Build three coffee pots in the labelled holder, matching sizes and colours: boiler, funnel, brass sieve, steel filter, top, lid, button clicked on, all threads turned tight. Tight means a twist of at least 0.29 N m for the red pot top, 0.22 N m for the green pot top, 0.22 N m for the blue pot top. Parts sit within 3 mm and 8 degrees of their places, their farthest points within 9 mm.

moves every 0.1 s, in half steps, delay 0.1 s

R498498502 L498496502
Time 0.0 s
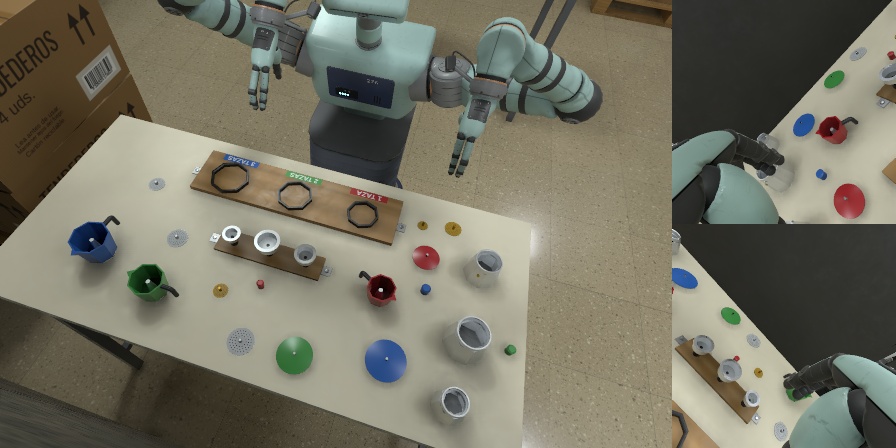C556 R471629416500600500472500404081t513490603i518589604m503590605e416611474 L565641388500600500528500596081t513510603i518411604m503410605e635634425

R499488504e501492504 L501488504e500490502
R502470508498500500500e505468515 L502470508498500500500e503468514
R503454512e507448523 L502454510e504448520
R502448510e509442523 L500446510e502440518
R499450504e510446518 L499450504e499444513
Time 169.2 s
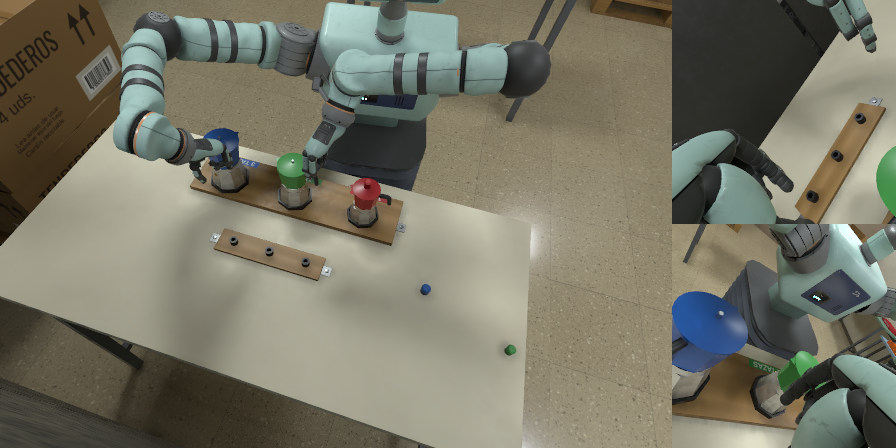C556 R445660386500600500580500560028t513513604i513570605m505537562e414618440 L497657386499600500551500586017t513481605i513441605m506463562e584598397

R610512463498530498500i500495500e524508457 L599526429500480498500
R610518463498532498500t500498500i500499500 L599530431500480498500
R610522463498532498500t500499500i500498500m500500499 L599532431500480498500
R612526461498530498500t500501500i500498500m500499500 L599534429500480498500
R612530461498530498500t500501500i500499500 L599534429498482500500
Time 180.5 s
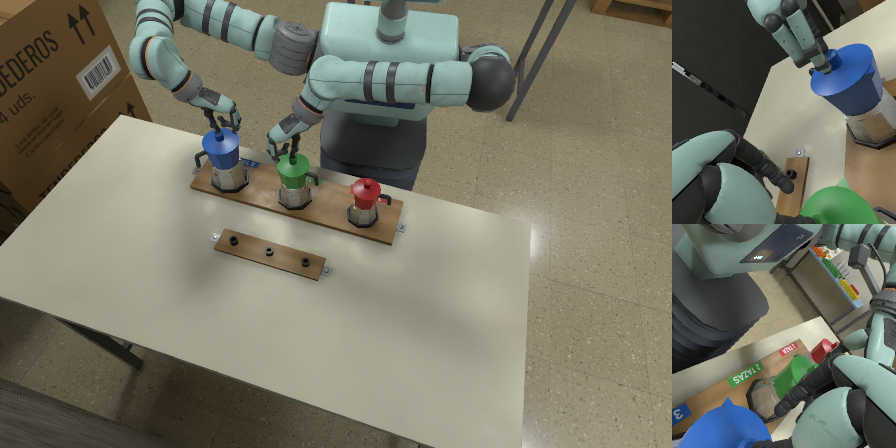C556 R443655416499600500600501494013t514522605i513559605m505537562e406622485 L476660402500600501588499548017t513482606i513442605m506463562e570604397

R508436510t498486500i499511500 L508434508t500510499i500488500
R504448504 L506440504t499507499i500490500
R500462500i500505500 L502448500
R500480498 L500456500
R502492500 L502468500
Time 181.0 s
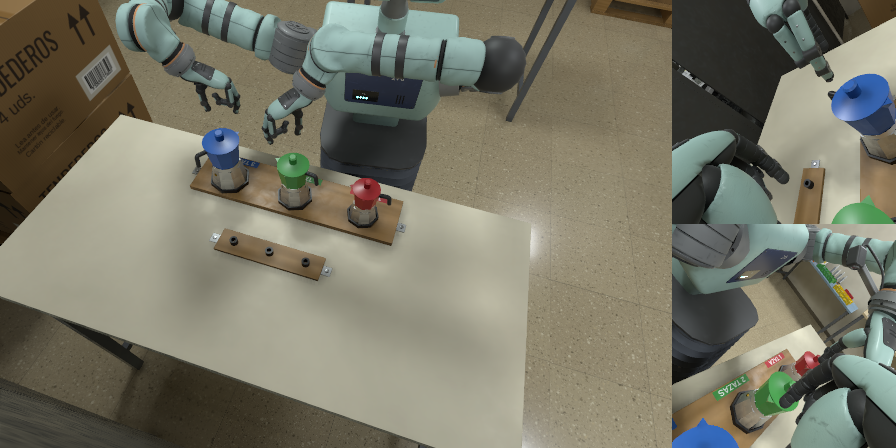C556 R443642418500600500600500494031t513509605i512570605m505537562e406621483 L477646403499600500588501548032t513492605i513430605m506463562e572598400

L502482502
hold
L504496504
hold
hold
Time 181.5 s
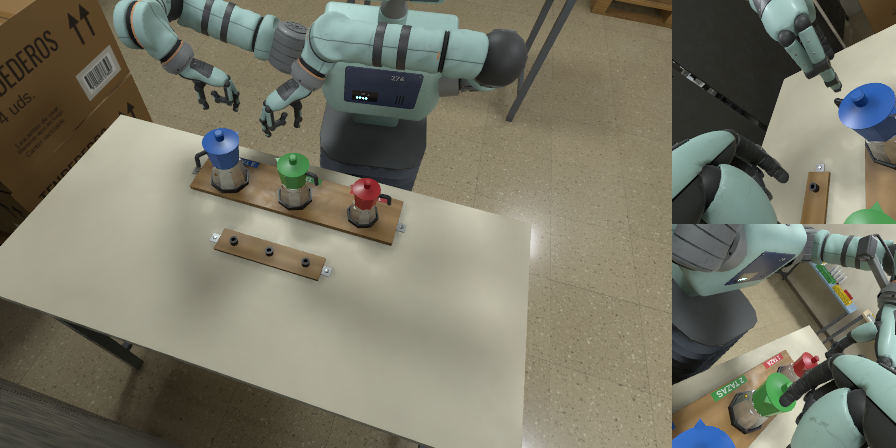C556 R443642418500600500600500494033t513508605i513571605m505537562e406620483 L477642403500600500588501548033t513492605i513430605m506463562e572596401

hold
hold
L502498502
hold
hold
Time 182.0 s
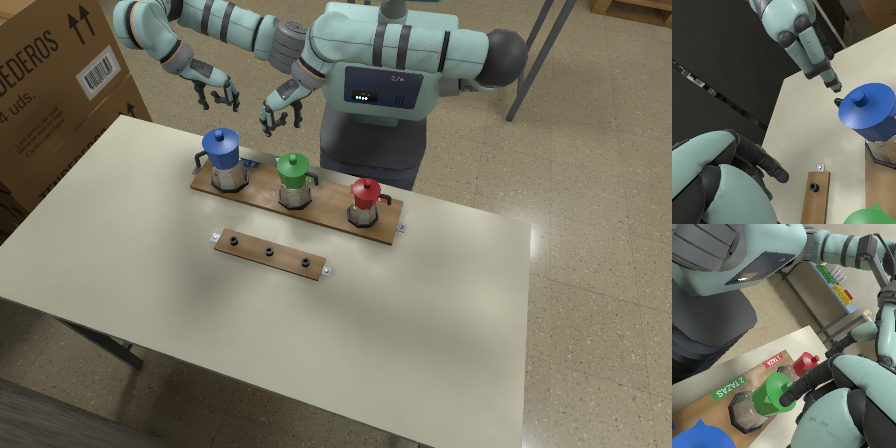C556 R443642417500600500600500494033t513508605i513571605m505537562e406620483 L477642403500600500588500548033t513492605i513430605m506463562e572596401

hold
hold
hold
hold
hold
